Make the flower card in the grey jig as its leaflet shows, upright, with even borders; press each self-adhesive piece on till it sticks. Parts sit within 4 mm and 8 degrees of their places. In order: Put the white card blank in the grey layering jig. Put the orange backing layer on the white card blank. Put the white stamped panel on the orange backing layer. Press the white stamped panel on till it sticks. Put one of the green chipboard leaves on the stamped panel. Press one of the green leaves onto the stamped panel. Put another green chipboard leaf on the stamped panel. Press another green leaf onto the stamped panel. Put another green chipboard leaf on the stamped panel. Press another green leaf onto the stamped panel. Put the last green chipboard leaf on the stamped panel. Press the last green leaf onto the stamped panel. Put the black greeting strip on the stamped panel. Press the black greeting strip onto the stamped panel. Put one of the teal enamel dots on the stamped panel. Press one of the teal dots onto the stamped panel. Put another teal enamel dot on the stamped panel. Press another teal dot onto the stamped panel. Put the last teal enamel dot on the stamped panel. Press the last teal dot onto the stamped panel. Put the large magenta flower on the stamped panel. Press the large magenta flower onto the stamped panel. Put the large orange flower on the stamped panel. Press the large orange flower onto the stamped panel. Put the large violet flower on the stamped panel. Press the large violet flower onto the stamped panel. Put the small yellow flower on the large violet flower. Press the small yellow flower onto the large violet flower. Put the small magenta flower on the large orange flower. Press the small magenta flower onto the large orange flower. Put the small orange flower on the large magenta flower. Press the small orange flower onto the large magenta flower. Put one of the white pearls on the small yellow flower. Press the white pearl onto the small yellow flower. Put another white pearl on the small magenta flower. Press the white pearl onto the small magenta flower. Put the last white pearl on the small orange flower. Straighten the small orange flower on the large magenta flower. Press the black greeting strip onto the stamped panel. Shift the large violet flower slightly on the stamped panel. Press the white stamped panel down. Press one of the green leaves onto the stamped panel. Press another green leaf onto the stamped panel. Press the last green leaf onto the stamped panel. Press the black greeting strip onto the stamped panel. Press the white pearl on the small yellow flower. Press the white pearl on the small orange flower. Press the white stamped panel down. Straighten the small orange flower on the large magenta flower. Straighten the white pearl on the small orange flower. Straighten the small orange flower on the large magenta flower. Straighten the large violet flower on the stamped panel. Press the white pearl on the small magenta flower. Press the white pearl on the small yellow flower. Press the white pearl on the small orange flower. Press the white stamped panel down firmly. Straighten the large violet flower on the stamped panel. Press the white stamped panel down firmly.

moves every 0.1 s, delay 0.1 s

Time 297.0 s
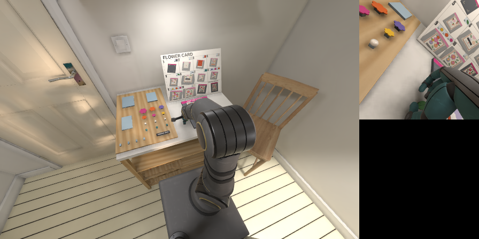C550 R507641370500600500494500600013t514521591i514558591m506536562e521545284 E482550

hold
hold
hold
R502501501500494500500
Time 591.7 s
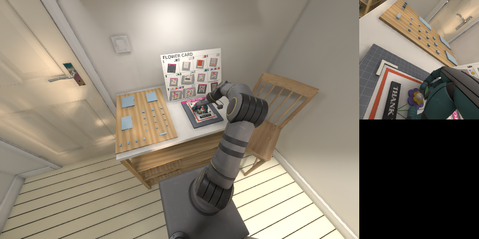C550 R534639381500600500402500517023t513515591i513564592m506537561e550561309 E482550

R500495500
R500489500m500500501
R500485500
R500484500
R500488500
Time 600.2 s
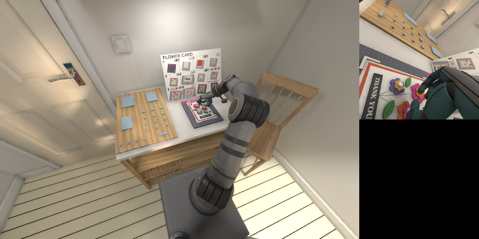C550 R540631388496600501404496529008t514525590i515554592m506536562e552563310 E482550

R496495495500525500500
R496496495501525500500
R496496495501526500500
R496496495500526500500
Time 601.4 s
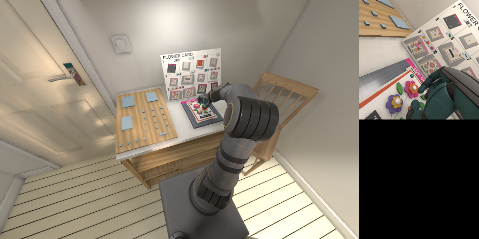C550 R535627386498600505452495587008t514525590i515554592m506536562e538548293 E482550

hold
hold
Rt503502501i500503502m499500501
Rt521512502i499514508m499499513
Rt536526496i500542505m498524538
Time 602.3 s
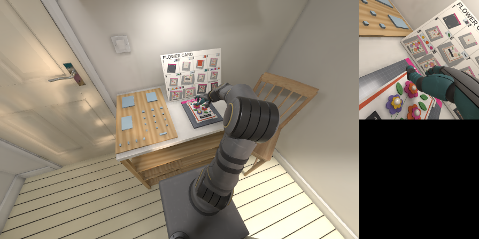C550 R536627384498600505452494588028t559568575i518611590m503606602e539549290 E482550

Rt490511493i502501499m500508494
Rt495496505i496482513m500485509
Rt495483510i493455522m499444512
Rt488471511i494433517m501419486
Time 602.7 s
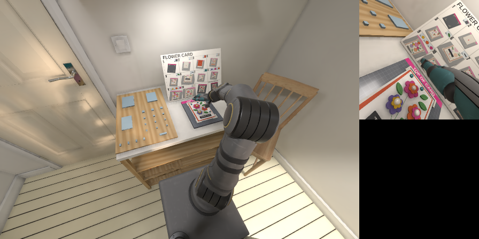C550 R537627384498600505452494588015t548584566i519608593m503615597e539549290 E482550

Rt477463503i498441507m502432465
Rt475467497i499467499m502466462
Rt482476496i500485497
Rt490488496m500498493
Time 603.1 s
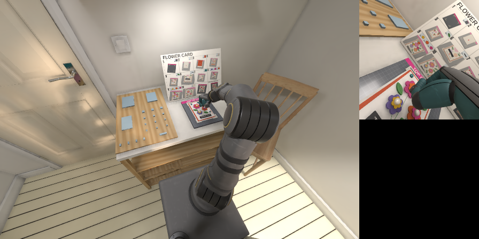C550 R536627384498600505452494588000t525546571i514545606m505537569e539549290 E482550

Rt497496497m500499495
R499503500t498498498i501496499
R498507497
R496511495499500500500i500498500
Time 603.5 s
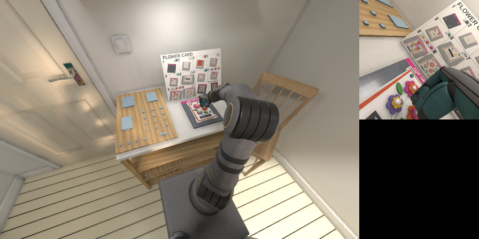C550 R536628384498600505452494588000t519539568i514541605m505536563e539549290 E482550

R495513493i500501500
R495512494
hold
hold
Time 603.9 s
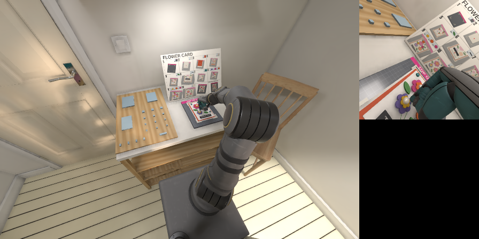C550 R535632381498600504452495588000t518537568i515539604m505536562e539549290 E482550

hold
Ri499501500
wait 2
R500500501
R499501502
R499503502
R499505502
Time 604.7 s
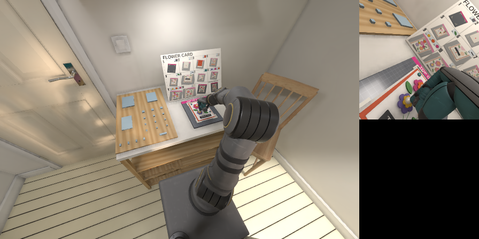C550 R535632381498600504452495588000t518537568i515538604m505536562e539549290 E482550

R500506501
R500507500
hold
hold
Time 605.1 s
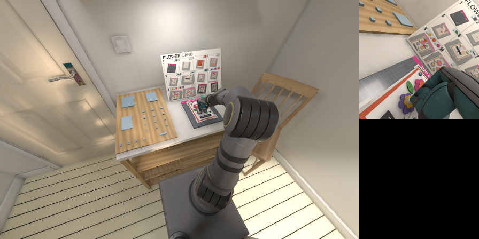C550 R534634382498600504452495588000t518537568i515538604m505536562e540549291 E482550

hold
Ri499504501
hold
Ri499505502
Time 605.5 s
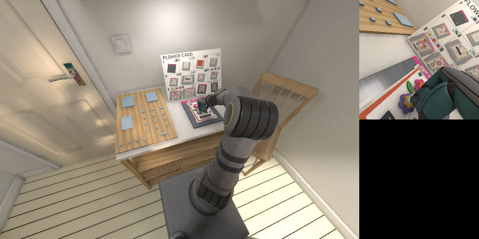C550 R532633384498600505452495588000t518537568i515538604m505536562e538548294 E482550

Ri500503501
hold
Ri500503501
Ri499503501
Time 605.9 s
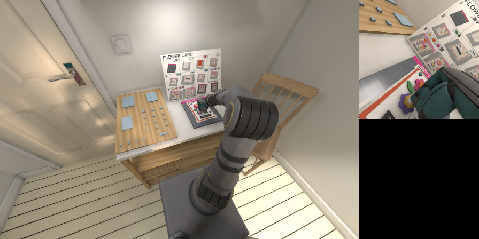C550 R532633384498600505452495588000t518537568i515540605m505536562e538548294 E482550

hold
Ri499502500
Ri500501500
hold
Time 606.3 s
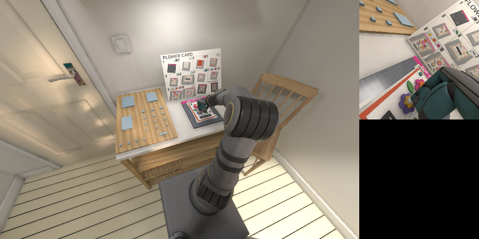C550 R532633384498600505452495588000t518537568i514542605m505536562e538548294 E482550

hold
R501500500i500499500
R500498500
R500495501
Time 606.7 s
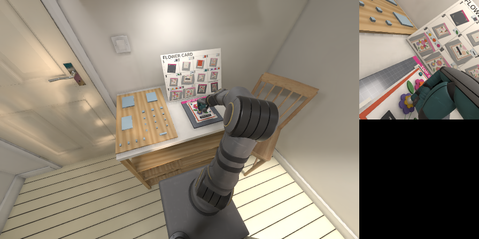C550 R532633384498600505452495588000t518537568i514542605m505536562e538548294 E482550

R500493501
Ri500499500
hold
hold
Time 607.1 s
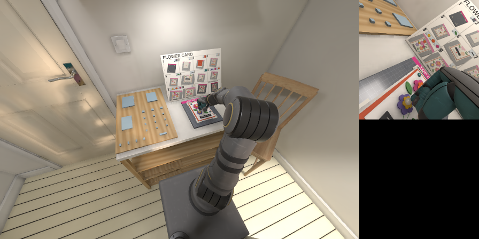C550 R534632382498600504452495588000t518537568i514541605m505536562e539549291 E482550

hold
hold
R497500514
R495500528
R492501540
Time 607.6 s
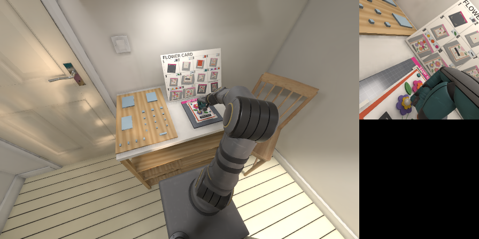C550 R534632382498600504452495588000t518537568i514540605m505536562e539549291 E482550

R492501542
R493501531
R496500518
hold
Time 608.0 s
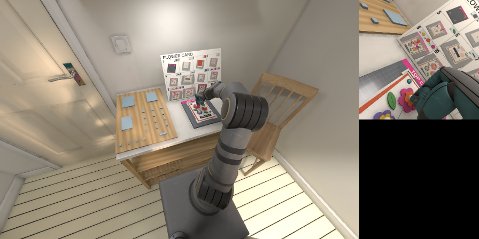C550 R532632394498600504452496588000t518537568i514540605m505536562e541553300 E482550

hold
hold
hold
R500501500
R501502500
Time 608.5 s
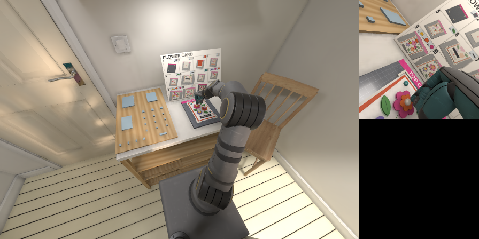C550 R531632396498600504452495588000t518537568i514540605m505536562e541554302 E482550

R501504500
R500505500
R500506500
R500506500
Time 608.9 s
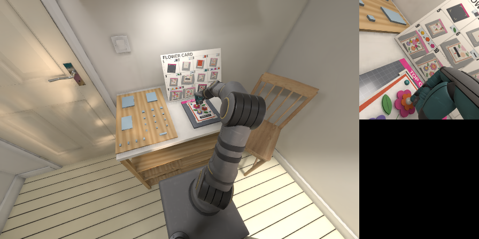C550 R531633396498600504452495588000t518537568i514540605m505536562e541554302 E482550

hold
hold
hold
hold
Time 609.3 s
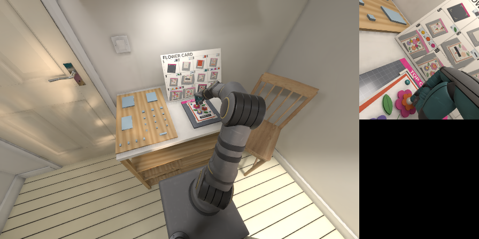C550 R529633399498600505452495588000t518537568i515540604m505536562e540553305 E482550

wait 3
R501501500i500501500
R501499500
R501497500i500502501
R500495499500499500500
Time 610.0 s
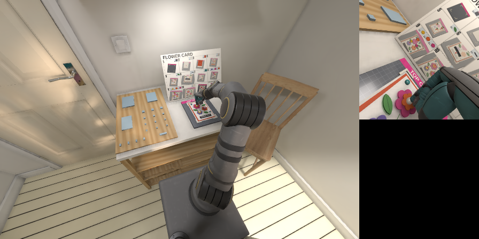C550 R532634396498600504452495588000t518537568i515539604m505536562e541554302 E482550

R496495498500493501500
R492498498500487501500i500501500
R491502498500485500500
R492506498500487500500
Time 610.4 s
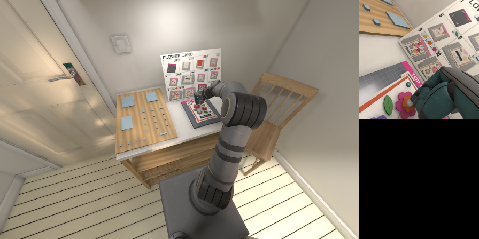C550 R530633395497600504446495584000t518537568i515540604m505536562e542554302 E482550

R494506498
Ri499501500
R499501500500498500500
hold
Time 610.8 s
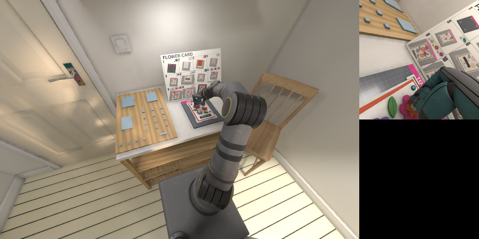C550 R528634395497600504438495579000t518537568i515538604m505536562e543555304 E482550

hold
hold
R500501501
R501501501
R502501501
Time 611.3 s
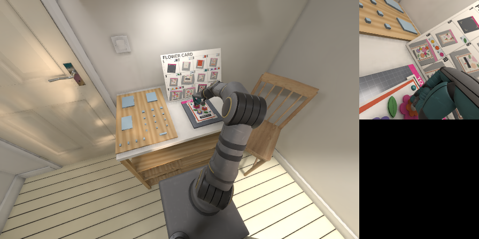C550 R528634395497600504438495578000t518537568i515538604m505536562e543556304 E482550

hold
R502500501
R502500501
hold
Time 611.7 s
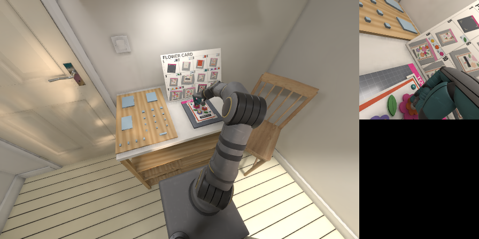C550 R529635395497600504438495578000t518537568i515538604m505536562e544556304 E482550

hold
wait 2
R499500500
R499499499
R504495496
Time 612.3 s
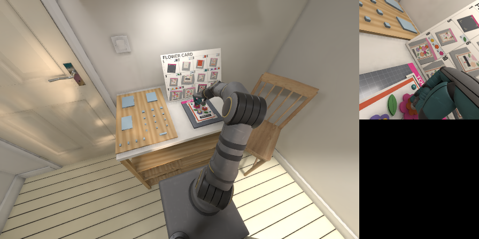C550 R529635395497600504438495578000t518537568i515538604m505536562e544556304 E482550

R512492493
R524492489
R532496487
R531502488
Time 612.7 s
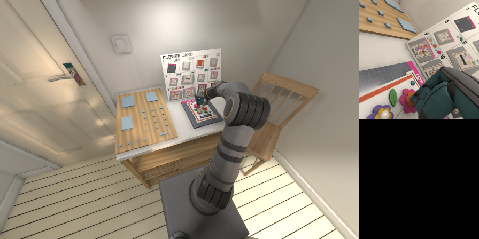C550 R532632395497600504438495578000t518537568i515538604m505536562e542554305 E482550

R524507491
R515507495
R509505498
R506502500
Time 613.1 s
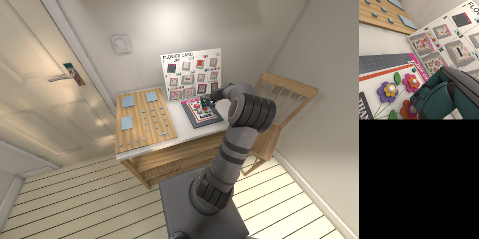C550 R541634390497600504438495578000t518537568i515538604m505536562e547555301 E482550

R504501501
R504500502
R503500502
hold
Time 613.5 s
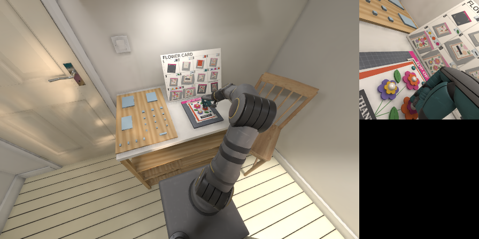C550 R542635390497600504438495578000t518537568i515538604m505536562e547555301 E482550

hold
hold
R499500500
R497499500
R490495502
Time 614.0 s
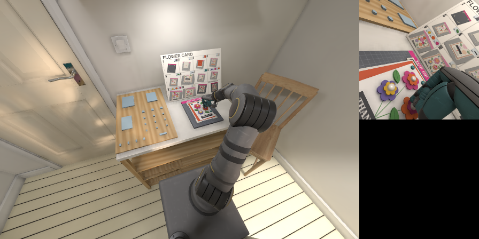C550 R543635390497600504438495578000t518537568i515538604m505536562e548555301 E482550

R483492505
R474492510
R468495513
R470502512
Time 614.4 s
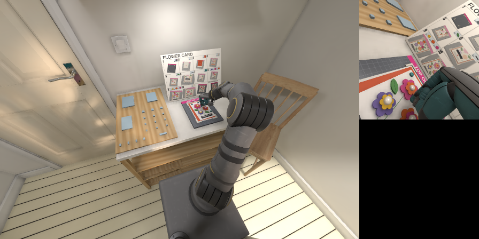C550 R537633392497600504438495578000t518537568i515538604m505536562e546555301 E482550

R476507510
R487507506
R495505504
R500502502
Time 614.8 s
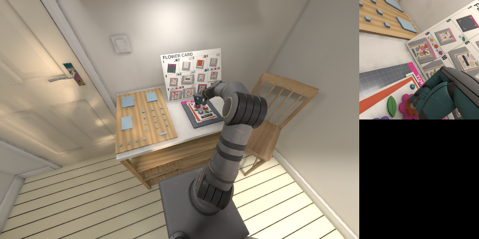C550 R530634395497600504438495578000t518537568i515538604m505536562e544556304 E482550

R502500502
R503500501
R504500501
hold
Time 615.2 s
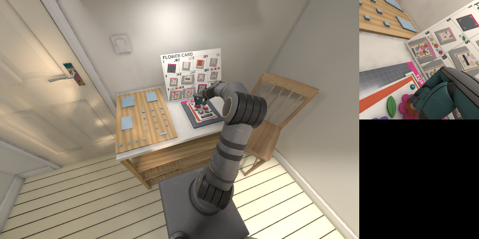C550 R531635396497600504438495578000t518537568i515538604m505536562e544556304 E482550

hold
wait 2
R499500500
R498499498500501500500
R501495494500504500500
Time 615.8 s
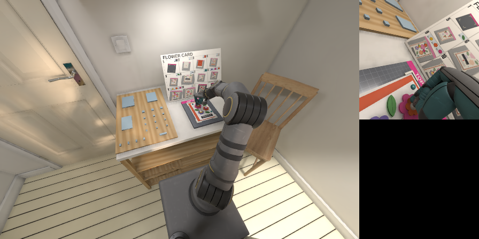C550 R531635396497600504438495578000t518537568i515538604m505536562e544556305 E482550

R505492490500508500500
R512492483500513500500
R516495478500517500500
R519498475500520500500
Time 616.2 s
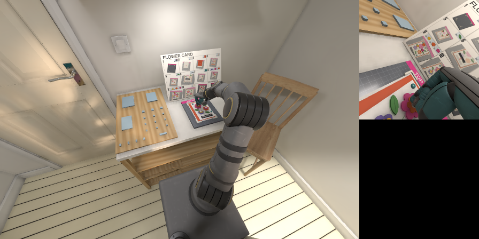C550 R532633393497600504443495582000t518537568i515538604m505536562e543554301 E482550

R520500475500521500500
R517504479500518500500
R513507484500513500500
R506507490
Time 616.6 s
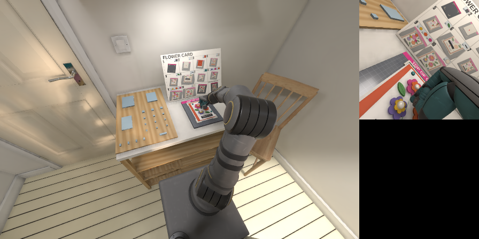C550 R538633385498600505462494592000t518537568i515538604m505536562e540549293 E482550

R501505495
R497502498
R496501499
R496500499
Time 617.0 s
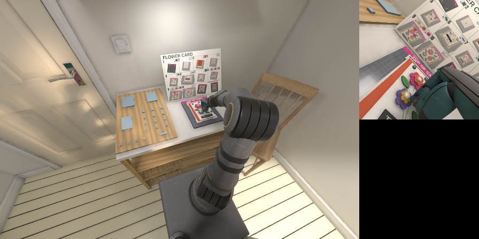C550 R539635383498600505468494594000t518537568i515538604m505536562e539549291 E482550

R496500499
hold
hold
hold
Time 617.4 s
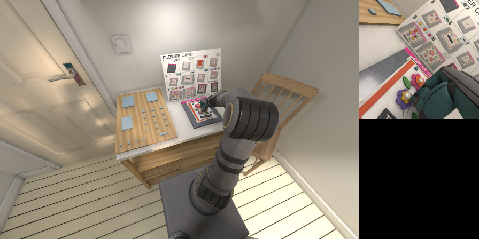C550 R538635382498600505468494595000t518537568i515538604m505536562e539549290 E482550

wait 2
R501500501
R502499502
R502495509
R500492517
